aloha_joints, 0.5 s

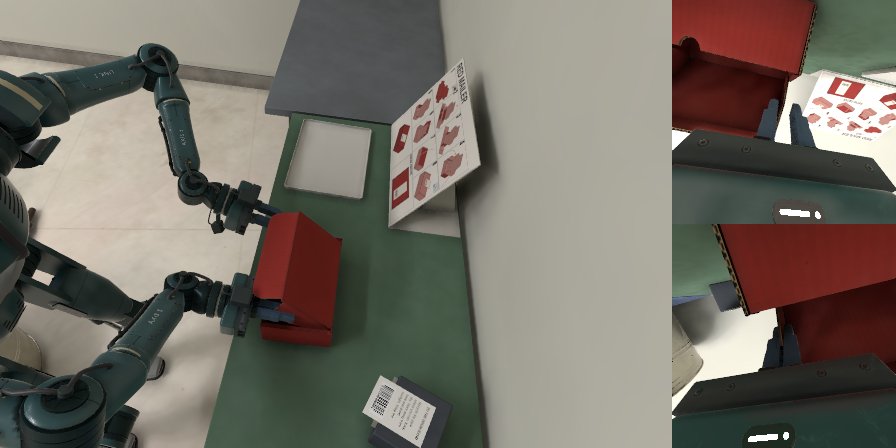R joints 82 5 -119 89 -1 -85 120, 590 13 113, 99 -3 -16, 3 100 1, 2. L joints 75 60 -107 120 -14 -57 104, 545 231 117, 95 -7 -31, 7 100 0, 18. Torso joints 353. Base. Camera 648 -332 867, 1 61 -79, 99 8 8
[1.310, 1.049, -1.861, 2.088, -0.242, -0.994, 1.819, 0.16, 1.433, 0.093, -2.075, 1.555, -0.015, -1.488, 2.093, 0.02, 0.353, 0.000, 0.000, 0.000]

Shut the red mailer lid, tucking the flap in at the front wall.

[1.746, 1.225, -2.114, 2.006, 0.420, -0.411, 1.228, 0.08, 1.433, 0.090, -2.076, 1.553, -0.017, -1.494, 2.092, 0.00, 0.352, 0.000, 0.000, 0.000]
